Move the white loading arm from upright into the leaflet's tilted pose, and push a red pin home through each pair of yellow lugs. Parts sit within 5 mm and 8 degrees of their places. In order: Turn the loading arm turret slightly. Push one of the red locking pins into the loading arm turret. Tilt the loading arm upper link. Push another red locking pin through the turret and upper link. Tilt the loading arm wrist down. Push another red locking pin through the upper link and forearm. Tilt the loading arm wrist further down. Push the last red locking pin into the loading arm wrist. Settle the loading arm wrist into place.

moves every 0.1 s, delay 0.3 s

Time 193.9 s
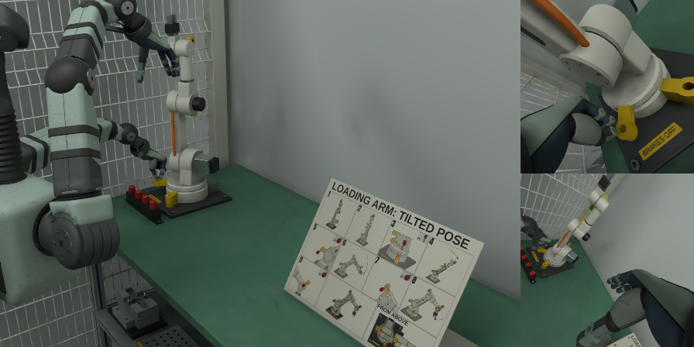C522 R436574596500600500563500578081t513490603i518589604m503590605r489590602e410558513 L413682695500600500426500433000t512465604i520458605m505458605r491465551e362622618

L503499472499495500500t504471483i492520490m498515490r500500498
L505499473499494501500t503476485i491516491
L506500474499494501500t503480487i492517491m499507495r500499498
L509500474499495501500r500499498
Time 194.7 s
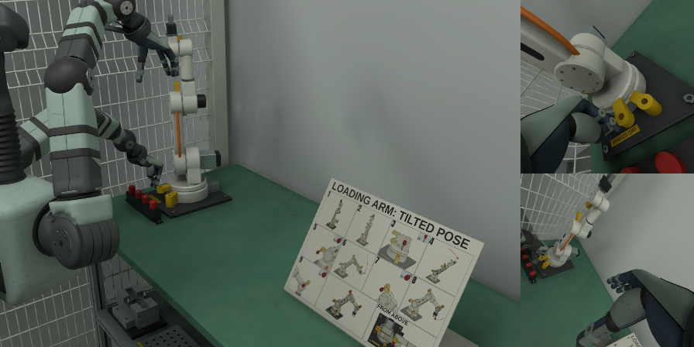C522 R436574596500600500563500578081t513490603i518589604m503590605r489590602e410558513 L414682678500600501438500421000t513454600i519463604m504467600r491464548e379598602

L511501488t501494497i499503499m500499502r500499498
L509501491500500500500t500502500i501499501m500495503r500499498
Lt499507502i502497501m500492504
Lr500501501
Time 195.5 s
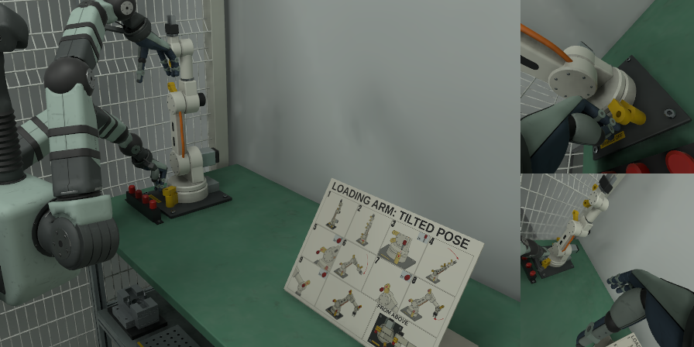C522 R436574596500600500563500578081t513490603i518589604m503590605r489590602e410559513 L418682672500600501444501417000t512457601i520463604m504467599r491464547e384596595

Lt497504500i503497501
Lm498492505r500500501
L506500495m498492506
L507500494499500500500i503496501m498491506
L508500493t496504501
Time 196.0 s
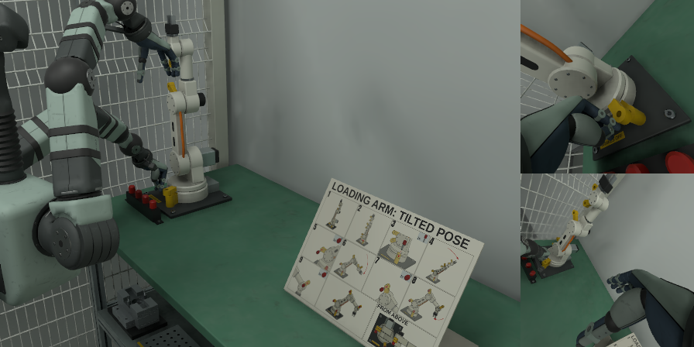C522 R436574596500600500563500578081t513490603i518589604m503590605r489590602e410559513 L418682671500600501444501417000t512458600i521463604m504468599r491465550e384596595

L509500493500500499500t496504501
L508500493500500499500m497491506
L508500493i504495502
Lt495504501
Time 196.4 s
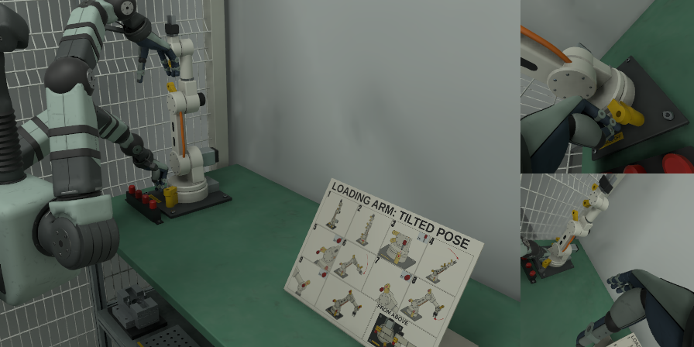C522 R436574596500600500563500578081t513490603i518589604m503590605r489590602e410559513 L419682671499600500445500417000t512458599i520463604m504468599r491465551e385596594

hold
Lt495505500
hold
Li504495502m496490507
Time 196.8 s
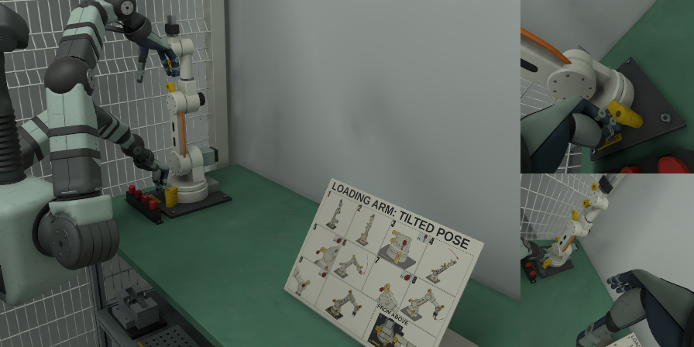C522 R436574596500600500563500578081t513490603i518589604m503590605r489590602e410559513 L420682670500600501445501416000t512458599i521463604m505469599r491465551e385595593

hold
Lt494504501
Li505494502
hold
hold
Lt494505500m495489507
L506501495500500500500
L507501495
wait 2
Lm494489508
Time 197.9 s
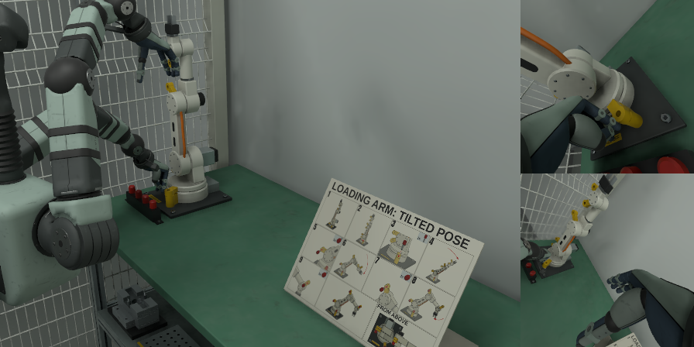C522 R436574596500600500563500578081t513490603i518589604m503590605r489590602e410559513 L420682670500600501446501416000t512459598i521463604m505469599r491465551e386595593

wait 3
L503500497
L500500499
L497497501m493488508
L495493501499501500500t494503500
L493489499499503500500t494508501i505492502m493483509r500500501
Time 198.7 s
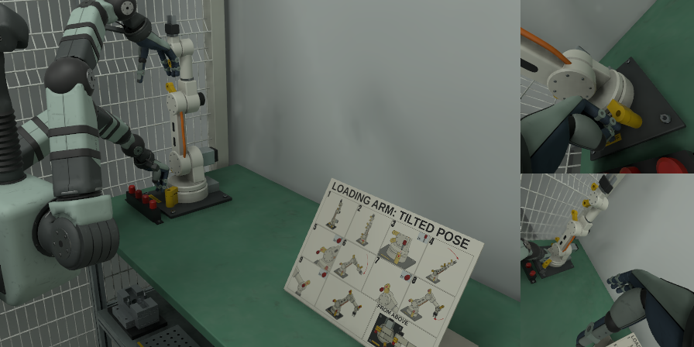C522 R436574596500600500563500578081t513490603i518589604m503590605r489590602e410559513 L420682670500600501446501416000t512459598i521462604m505470599r491465551e386595593

L492487495500506500500t494518502i505485503m493475509r500500502
L491489490500511500500t494525502i503480503m494474505r500499503
L490492486500515500500t498521502i501483502m498484500r500501504
L489497484500516500500t501512502i499491500m501489499
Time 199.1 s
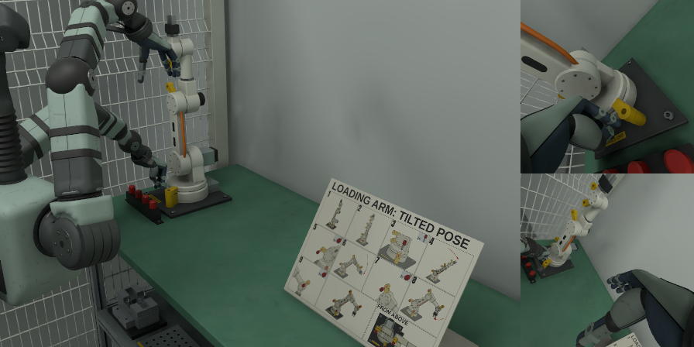C522 R437574596500600500563500578081t513490603i518589604m503590605r489590602e410559513 L418679670500600500443500418000t511461598i524456606m502459606r491465551e384593594

L488499484500516500500t502505502i499495500m503495499
L488503485499513500500t503501502i498497499
L489506487500509500500i498498498m502500499
L492507491500505500500t502499501i498498498m502500499
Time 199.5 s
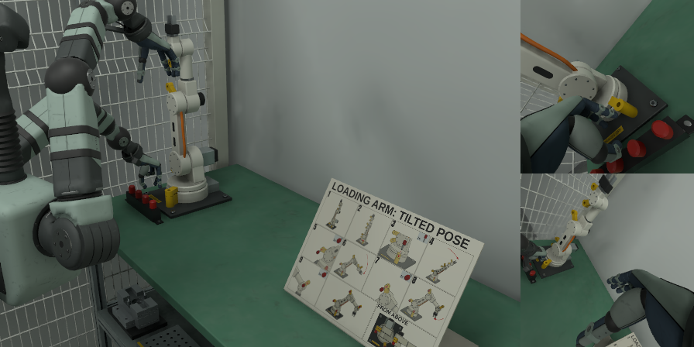C522 R436574596500600500563500578081t513490603i518589604m503590605r489590602e410559513 L412676664500600501425501433034t508485602i525441609m499437607r491466556e380588594

L495505494i498496498m502500499
L497503496t501499501i498497499
Lm502500500
Lt501500501i499500499m502500500
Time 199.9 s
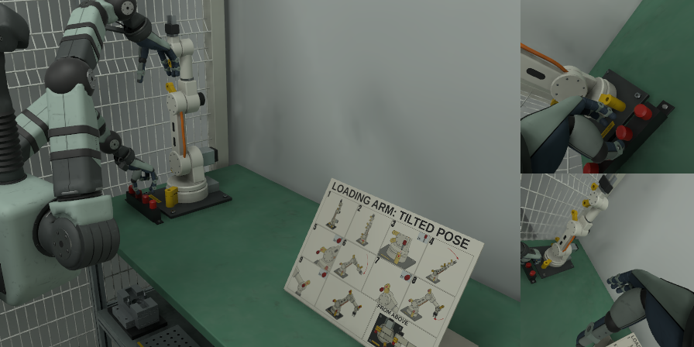C522 R436574596500600500563500578081t513490603i518589604m503590605r489590602e410559513 L409679661501600500420501440034t511485603i522439607m502437606r491466556e378588595

hold
Lt501500500i499500499m501500499
Lt501499500
hold
hold
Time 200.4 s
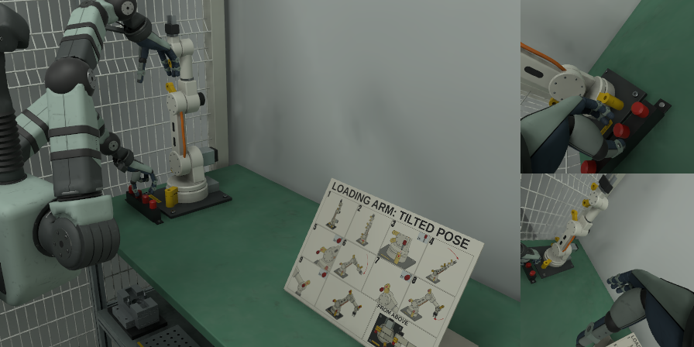C522 R436574596500600500563500578081t513490603i518589604m503590605r489590602e410559513 L408679660500600500420500440035t512485604i520437606m505437606r491466556e378588595

hold
hold
L500498498
L501498497
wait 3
L500501499
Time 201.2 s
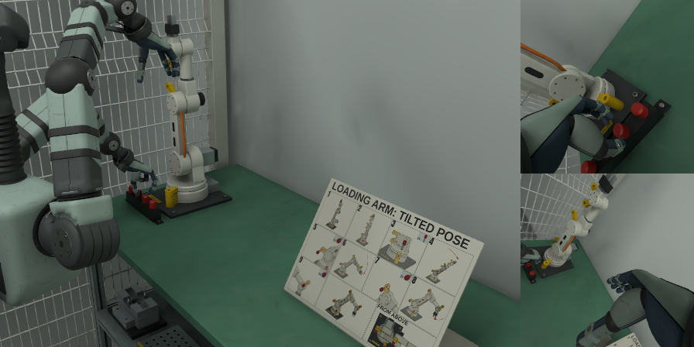C522 R436574596500600500563500578081t513490603i518589604m503590605r489590602e410559513 L408679660500600500420500440034t512484604i520437605m505437605r491466556e378588595

L500504498
L500508498
L500510498t500499500i500501500m500501500
L500509498t500496500i500505500m500504500
L500506498
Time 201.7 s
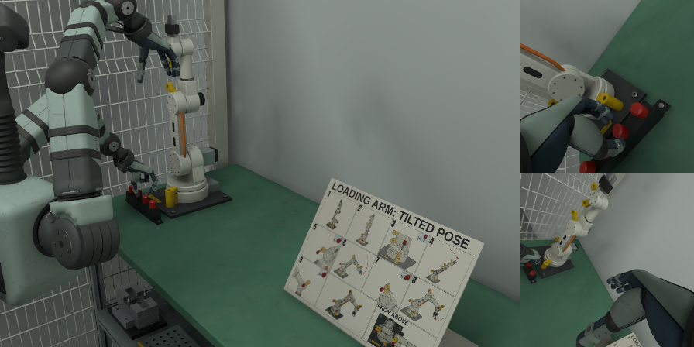C522 R436574596500600500563500578081t513490603i518589604m503590605r489590602e410559513 L409680660500600500420501440034t512484604i520437605m505437605r491466556e379589595

Lt500496500i500505500m500504500
Lt500497500i500505500m500504500
Lt500497500i500505500m500504500
Lt500497500i500505500m500504500
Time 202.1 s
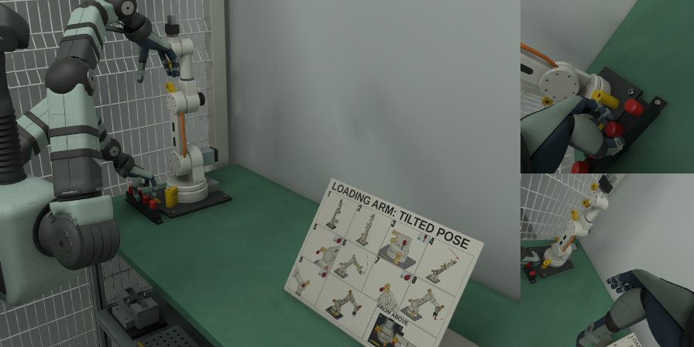C522 R436574596500600500563500578081t513490603i518589604m503590605r489590602e410559513 L408684660500600500420500440028t512481604i520441605m505440605r491466556e379590596

Lt500496500i500505500m500504500
Lt500496500m500499500
L500500498t500496500i500500499
Lt500497499i499503499m500503499
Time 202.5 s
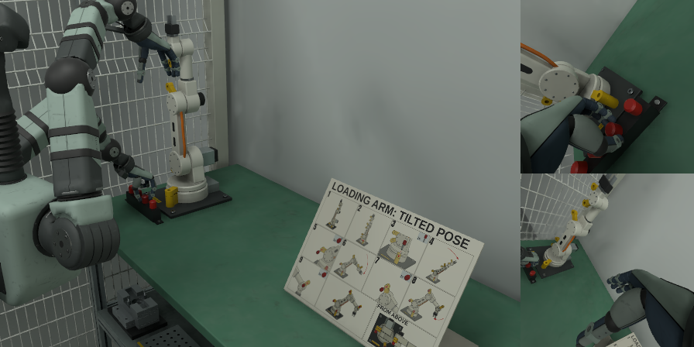C522 R436574596500600500563500578081t513490603i518589604m503590605r489590602e410559513 L409684660501600500420501440020t512478604i520447605m505444605r491466556e379590596

Lt501492497i499506498m500506498r500500498
Li499507498
L500498499t501492498r500500497
L500494499t501492498m500505499
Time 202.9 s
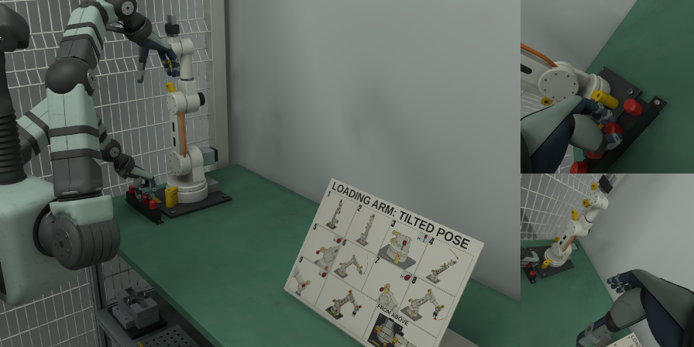C522 R436574596500600500563500578081t513490603i518589604m503590605r489590602e410559513 L409684660500600500420501440017t512475604i520448605m505444605r491466556e379591596

L500488498r500500498
L500481498r500500498
L500476499
L504475500t501491498i499505499r500500498
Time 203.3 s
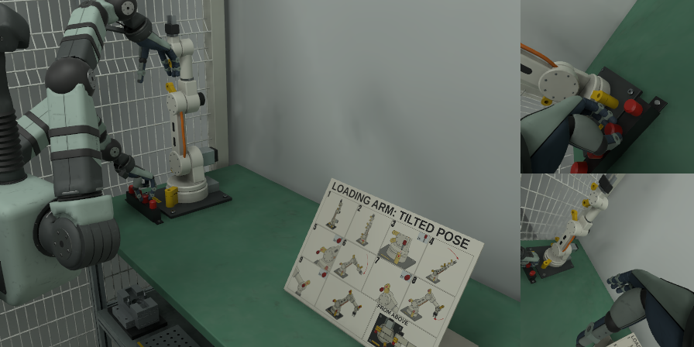C522 R436574596500600500563500578081t513490603i518589604m503590605r489590602e410559513 L409684660500600500420500440015t513475604i520450605m505445605r491466553e379590596

L509476502
L517477506r500499498e502500497
L522479509
L524482509
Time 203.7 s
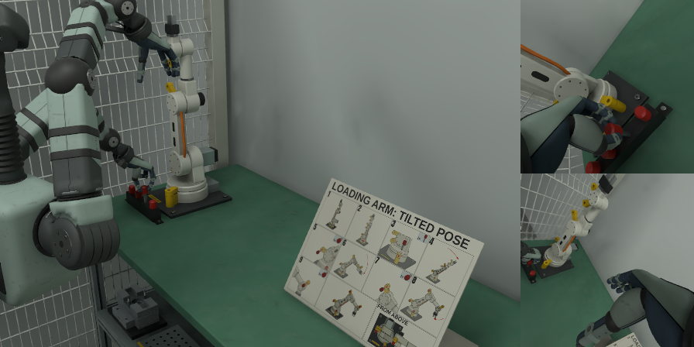C522 R436574596500600500563500578081t513490603i518589604m503590605r489590602e410559513 L409675660500600500420500440014t513475604i520450605m505446605r491466550e378585593

L523485509m500505498r500499498
L520490508
L517496507
L513500505
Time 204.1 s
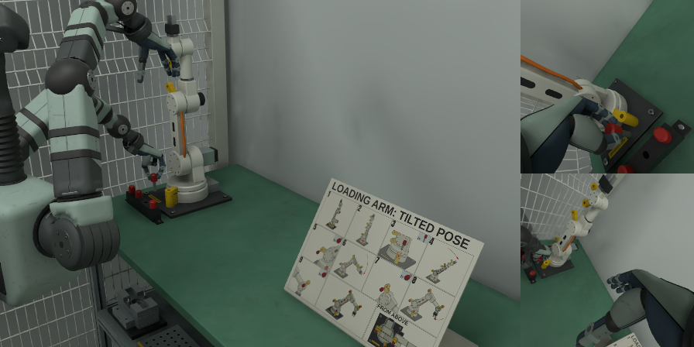C522 R436574596500600500563500578081t513490603i518589604m503590605r489590602e410559514 L418666664500600500420500440014t513475604i520450605m505446605r491465549e378585593

L509501504
hold
hold
hold
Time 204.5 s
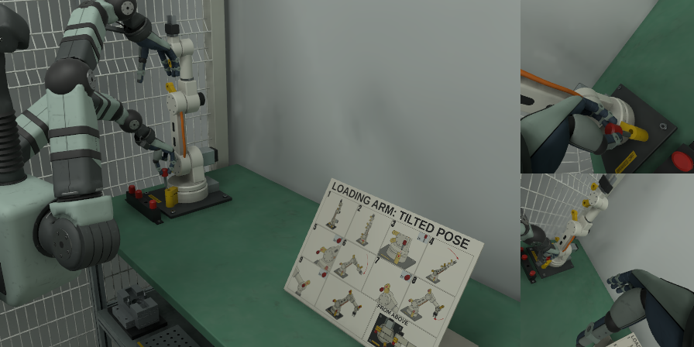C522 R436574596500600500563500578081t513490603i518589604m503590605r489590602e410559513 L425664667500600500420500440014t513475604i520450605m505446605r491464547e379589596

hold
hold
hold
L501501499
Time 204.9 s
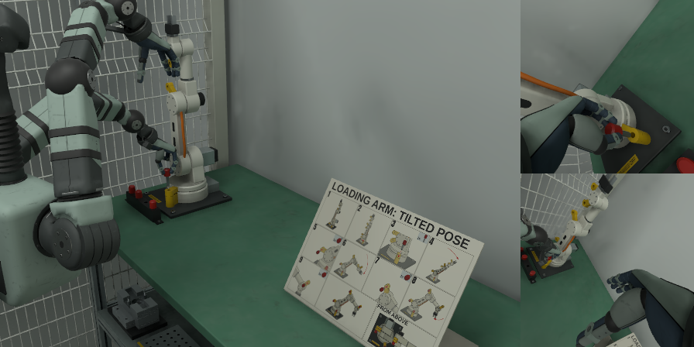C522 R436574596500600500563500578081t513490603i518589604m503590605r489590602e410559513 L426665668500600500420500440014t513475604i520450605m505446605r491464547e379590596

L502503499500500501500
L502505499
L502506498500500501500
L501506498500500501500
L500506498
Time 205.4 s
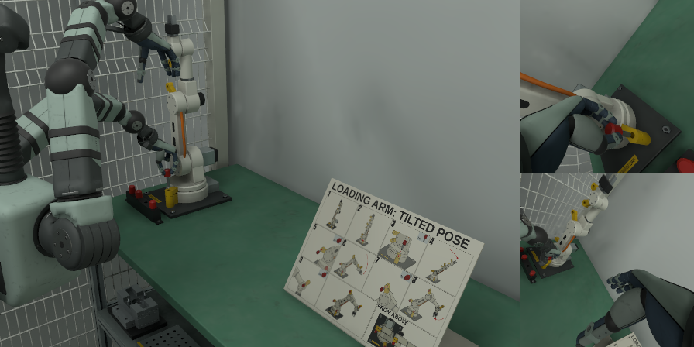C522 R436574596500600500563500578081t513490603i518589604m503590605r489590602e410559513 L426666668500600500420500440014t513475604i520450605m505446605r491464547e379591596

L500507499
L500508499
L500510499
L499512498
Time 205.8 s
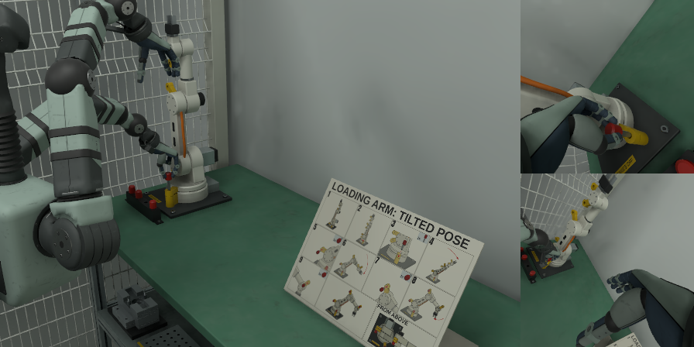C522 R436574596500600500563500578081t513490603i518589604m503590605r489590602e410559513 L427668668499600500420499440014t513475604i520450605m505446605r491464547e380592597

L499512498
L500510498
L500508498
L500506498
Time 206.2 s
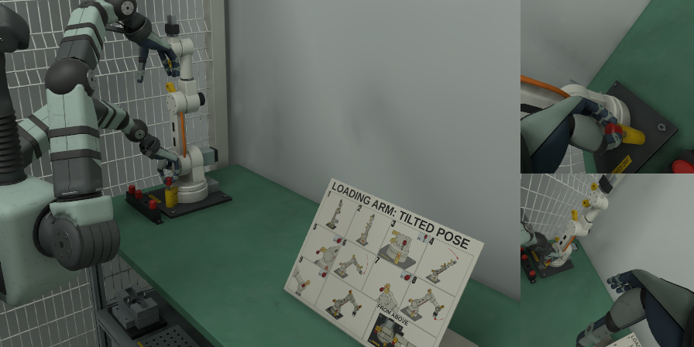C522 R436574596500600500563500578081t513490603i518589604m503590605r489590602e410559513 L427673668499600500420499440014t513475604i520450605m505446605r491464547e380595598

hold
L500500499
hold
hold
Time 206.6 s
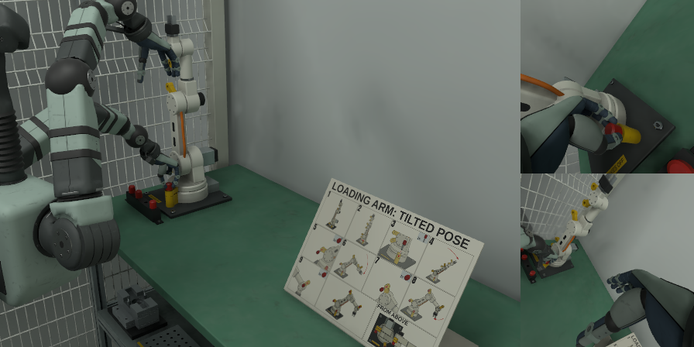C522 R436574596500600500563500578081t513490603i518589604m503590605r489590602e410559513 L427677668499600500420499440014t513475604i520450605m505446605r491464547e381597599

Lt500493498i499503499m500504499
Lt500498500i500501500m500501500
Lt500501500i500499500m500499500
hold
Lt500501500i500499500m500499500
Li500499500m500499500
Lt500503500i500497500m500497500
Lt500506500i500492500m500494500r500501502
Li500491500r500501504
Lm500497500r500501504
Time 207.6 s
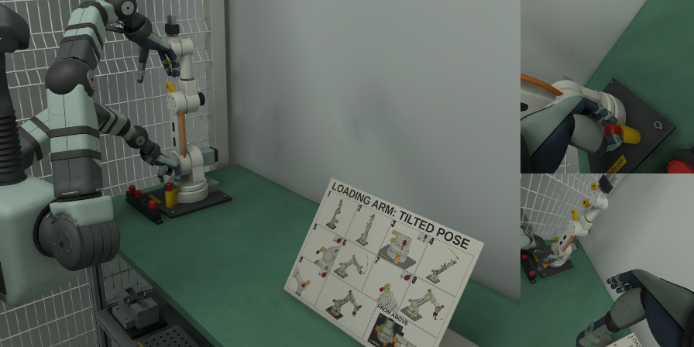C522 R436574596500600500563500578081t513490603i518589604m503590605r489590602e410559514 L427678668499600500420499440018t512477604i520448606m505444605r491464547e381597599

Lr500501505
Lr500501505
L500498498
L500494498
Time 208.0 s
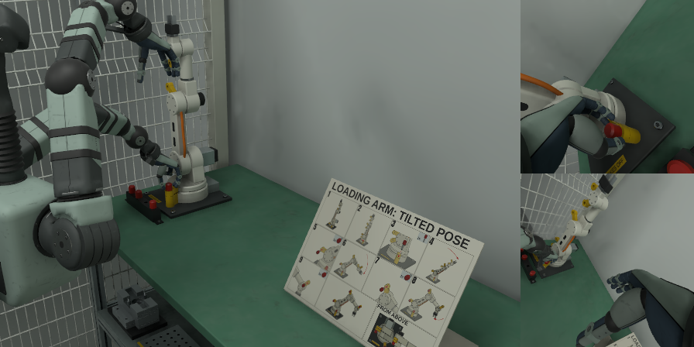C522 R436574596500600500563500578081t513490603i518589604m503590605r489590602e410559513 L427678668499600500420499440031t512482604i520440606m505439605r491465550e381597599

L500488498
L500481498
L500476499501500500500t500498500i500502500m500501500
L500475501502500497500t500495500i500506500m500504500
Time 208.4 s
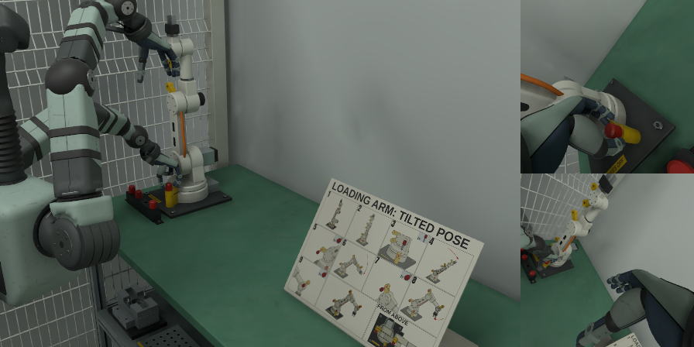C522 R436574596500600500563500578081t513490603i518589604m503590605r489590602e410559513 L427677668499600500420499440032t512483604i520439606m505438605r491466555e381596598

L498476502504500494500m500505500
L495477504506499490500t500496500i500506500m500505500
L493479506508498486500t500496500i500506500m500505500
L492480507510498484500t500496500i500506500m500505500
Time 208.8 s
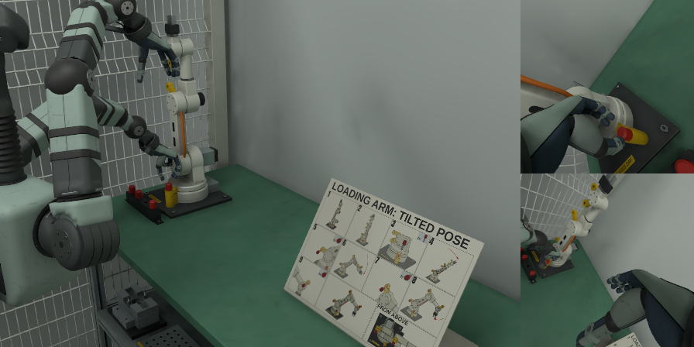C522 R436574596500600500563500578081t513490603i518589604m503590605r489590602e410559514 L427667669502600502420502440025t512480604i520442606m505442605r491466555e379590596

L492480507510498483500t500496500i500506500m500505500
L493480507510498483500t500496500i500506500m500505500
L493481507510499483500t500496500i500506500m500505500
L493481507510499484500t500496500i500506499m500505500
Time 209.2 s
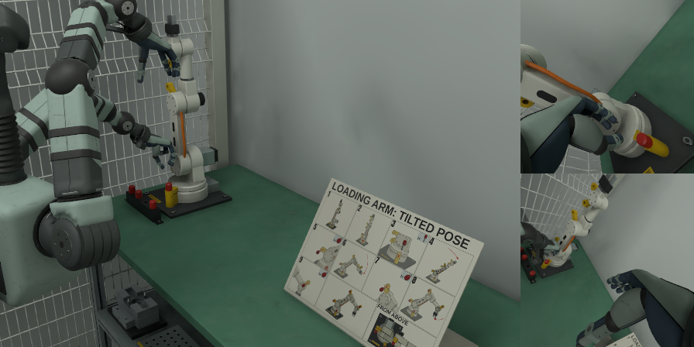C522 R436574596500600500563500578081t513490603i518589604m503590605r489590602e410559513 L425659672519597513423523440015t513476604i520449606m505448605r491466555e376585595

L493481507510498484500t500495500m500505500e490501508
L493481507510498483500t500495500m500504500e491503509
L493481507510498483500t500495500
L494481508510499483500t500495500
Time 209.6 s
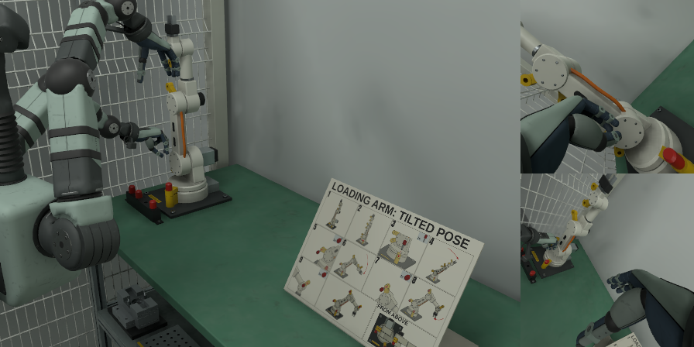C522 R436574596500600500563500578081t513490603i518589604m503590605r489590602e410559514 L422649677544585528436552444002t513471604i520457605m505455606r491466555e369582597

L494482508510499483500t500497499i499501500m500502499
L493482508510498483500t501493497i499504499m500504498r500500499
L494481507510498483500t501488495i498507498m500507497r500500497
L495481507510498483500t500496499i499503499m500503499
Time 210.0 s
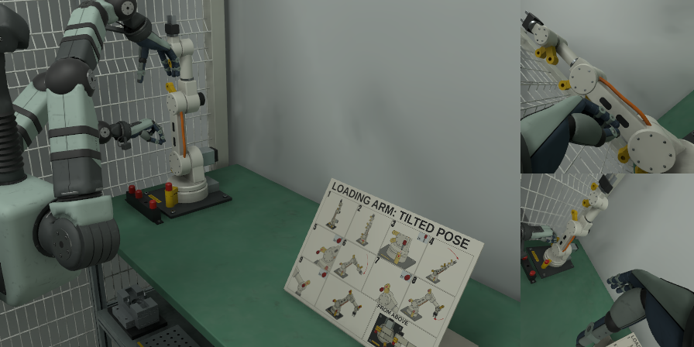C522 R436574596500600500563500578081t513490603i518589604m503590605r489590602e410559513 L420642680560569540451571450000t513466605i520458605m505457606r491466555e366583601

L495481507511499483500i499502499m500501499r500500498
L494482508511499484500t500497499r500499498
L494482508510498484500
L495481508510498483500
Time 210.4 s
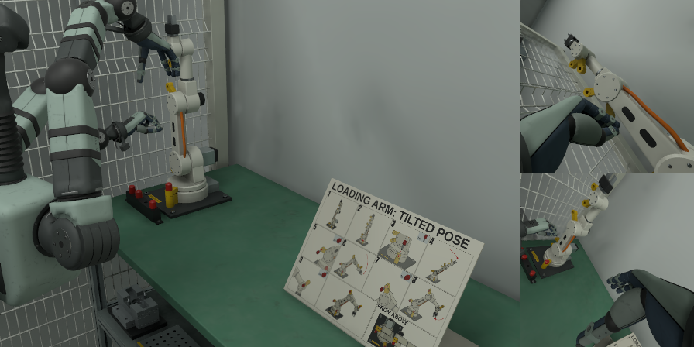C522 R436574596500600500563500578081t513490603i518589604m503590605r489590602e410559513 L417632685575543551475589462000t513465604i520460605m506459605r491466553e361591608

L497482508510498483500t501495499
L503485509508499486500
L508488511506499490500
L516492513504499494500t501496498i500499500
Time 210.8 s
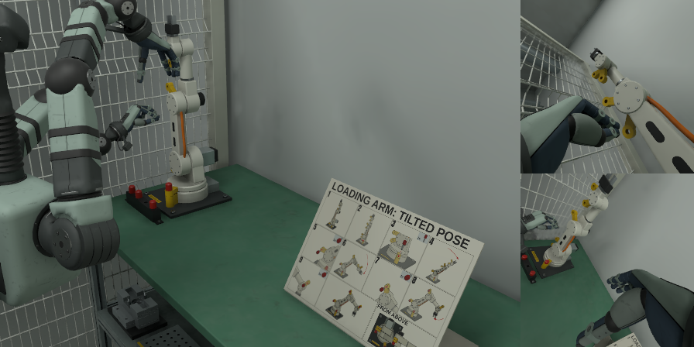C522 R436574596500600500563500578081t513490603i518589604m503590605r489590602e410559513 L415625689580519557496596474000t512466604i519461605m506459605r491465551e360597612

L522496514r500500501
L521498512t500496498
L516498508500500500500
L508499503i501499500
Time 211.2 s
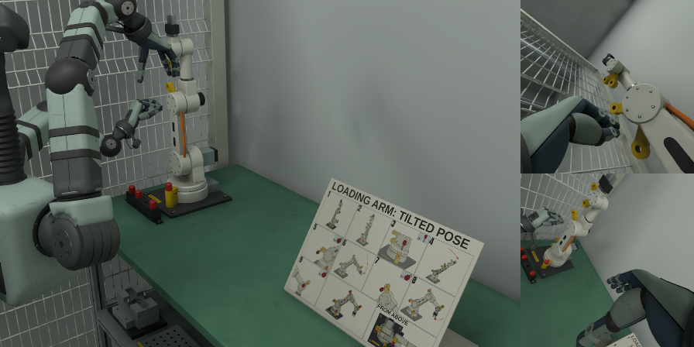C522 R436574596500600500563500578081t513490603i518589604m503590605r489590602e410559513 L418620695581501559512598483000t512466605i519460605m506459605r491465551e359606616

Lr500500499
L500498498
hold
L501498497
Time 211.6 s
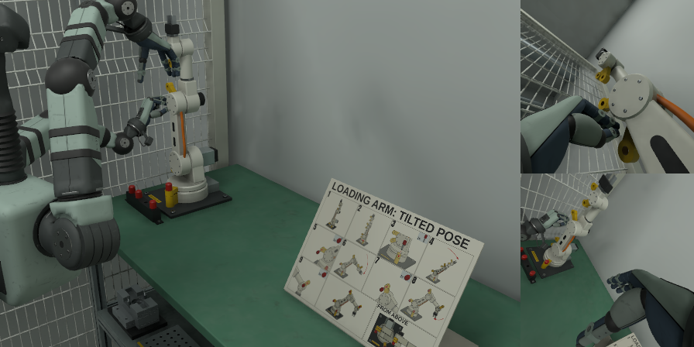C522 R436574596500600500563500578081t513490603i518589604m503590605r489590602e410559513 L425619699581500559512598483000t512466604i519460605m506459605r491465552e359611617

L503498493
L507497488501500501500
L511495483504500503500
L514495479507500505500
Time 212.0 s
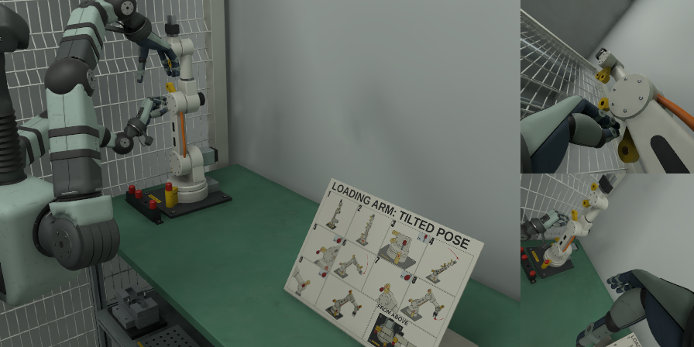C522 R436574596500600500563500578081t513490603i518589604m503590605r489590602e410559513 L425619699581500559512598483000t512466604i520461605m506459605r491465551e359611617

L520494472510501506500
L524493466512501508500
L526494464513501510500
L524497466514501511500
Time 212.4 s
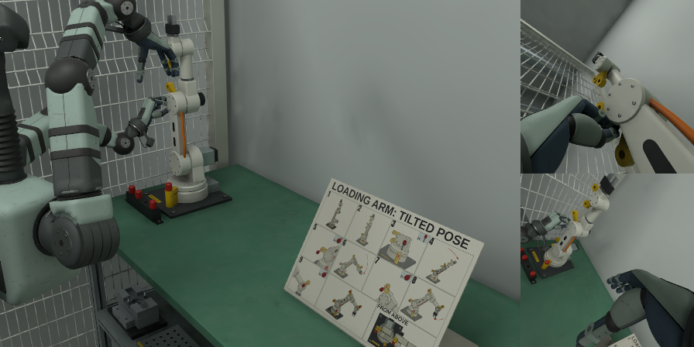C522 R435574598500600499563500578081t513490603i518589604m503590605r489590602e410559513 L427619696580500561509599488000t512466604i519461604m506459605r491465551e362608615

L522500469514501510500
L519502472513501509500
L517503474512501509500i502496501
L516503476511501508500
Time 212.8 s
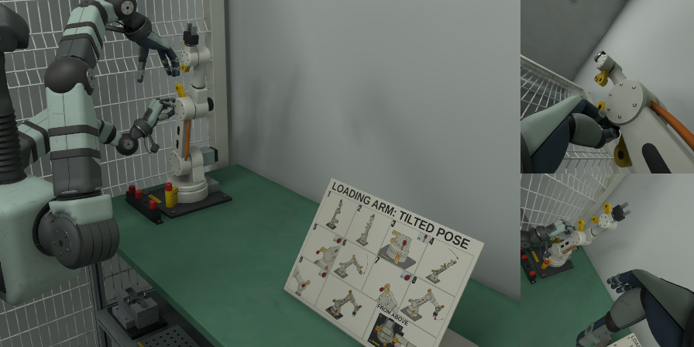C522 R437574596500600500563500578081t513490603i518589604m503590605r489590602e410559513 L436618684580500560494599509000t511467604i519463604m506459605r491465551e372605609

L514503479509501506500t500496499
L511503483506501505500
L508502487504500503500
L506501490502500502500i502495501
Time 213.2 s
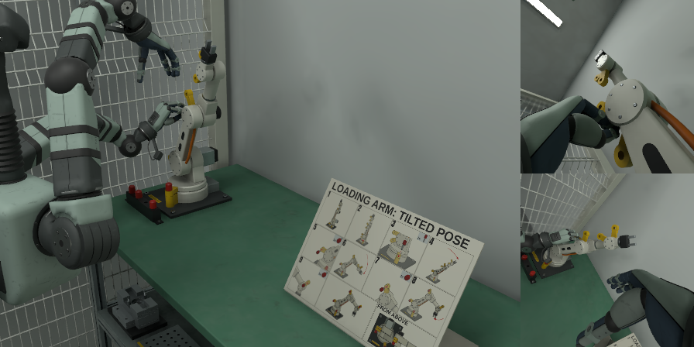C522 R436574597500600499563500578081t513490603i518589604m503590605r489590602e410559513 L441619678580500560483596523000t511467604i519463604m506459605r491465551e377605606

L504501493
hold
Lt500496498
hold
